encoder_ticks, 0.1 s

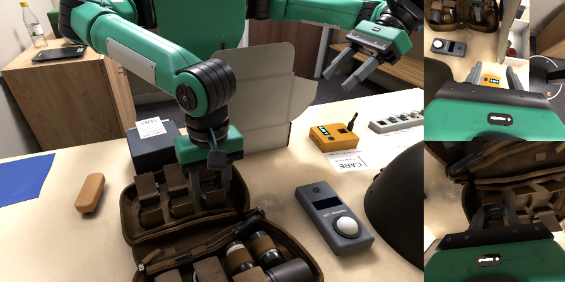R joints 99 13 -113 51 -71 80 -150, 776 -127 39, 0 -1 -100, 9 -100 1, 48. L joints 81 44 -64 82 116 -80 -52, 674 183 180, 0 -71 -71, -100 0 0, 56. Torso joints 445. Base. Camera 1126 -191 406, -80 16 -58, 23 97 -5
3175,2192,767,2631,1245,2957,339,48,2971,2549,1319,2980,3371,1133,1453,56,445,0,0,2048

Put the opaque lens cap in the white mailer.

3172,2191,766,2629,1244,2955,338,47,2971,2548,1319,2979,3371,1133,1453,56,445,0,0,2048
